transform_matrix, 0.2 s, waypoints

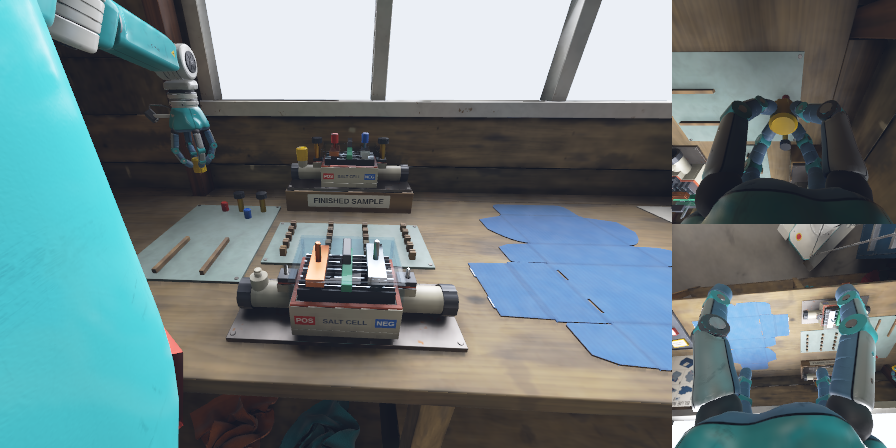R 418 30 471, 0 0 -100, 0 100 0, 126, tips 0 -73 123, 72 0 123, 0 72 123, -72 0 123. L 271 821 136, 0 -1 -100, -8 100 -1, 24, tips 0 18 123, 19 0 123, 0 -19 123, -18 0 123. Base. Head 53 28. Camera 132 73 319, 54 70 -47, 79 -61 0
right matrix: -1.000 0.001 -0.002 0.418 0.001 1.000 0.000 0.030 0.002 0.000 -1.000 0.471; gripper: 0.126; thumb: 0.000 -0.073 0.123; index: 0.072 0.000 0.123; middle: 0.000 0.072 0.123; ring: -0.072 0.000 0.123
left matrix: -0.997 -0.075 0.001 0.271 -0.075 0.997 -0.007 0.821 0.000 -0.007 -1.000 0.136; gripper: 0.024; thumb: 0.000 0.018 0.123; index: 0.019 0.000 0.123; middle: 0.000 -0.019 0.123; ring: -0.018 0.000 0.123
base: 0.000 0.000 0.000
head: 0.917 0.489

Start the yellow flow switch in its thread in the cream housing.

right matrix: -1.000 0.000 -0.001 0.417 0.000 1.000 0.001 0.029 0.001 0.001 -1.000 0.472
left matrix: -0.997 -0.076 0.001 0.269 -0.076 0.997 -0.007 0.795 -0.001 -0.007 -1.000 0.136; gripper: 0.009; thumb: 0.000 0.003 0.115; index: -0.003 0.000 0.111; middle: 0.000 0.002 0.111; ring: 0.003 0.000 0.110
